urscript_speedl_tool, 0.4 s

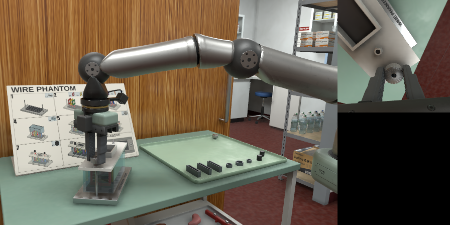R -175 259 701, 0 100 0, 83 0 -56, 27. Base. Camera 1242, 1 19 98, 100 -4 0

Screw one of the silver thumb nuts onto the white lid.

speedl(in_tool([0.000, 0.000, 0.000, 0.00, 0.00, 1.11]), a=5)
rq_move(255)
set_base([0.000, 0.000, 0.000])
